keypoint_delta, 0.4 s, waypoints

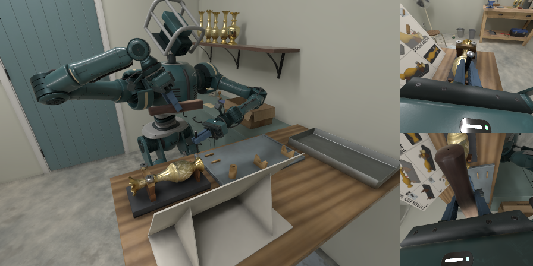R -81 225 625, 48 88 5, -47 20 86, 38. L -8 365 636, -78 29 -56, -52 20 83, 8. Base. Camera 1379, 1 46 89, 100 -2 0

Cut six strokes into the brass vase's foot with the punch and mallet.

R500502500481507532516492469 L501502499504500495496503507 B500500500
